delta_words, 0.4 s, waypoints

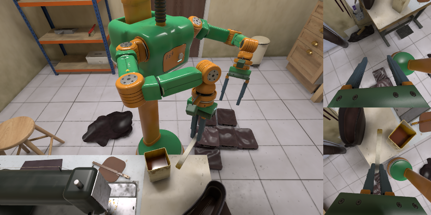R 105 467 330, -5 98 -20, -79 9 61, 12. L 283 491 531, -23 86 -46, -90 -1 44, 60. Camera 647, -2 71 71, 100 3 0

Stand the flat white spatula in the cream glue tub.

R left 20 up 25 near 8 tipaway 7 cw 14 tipright 7 close 12 L right 0 tipaway 0
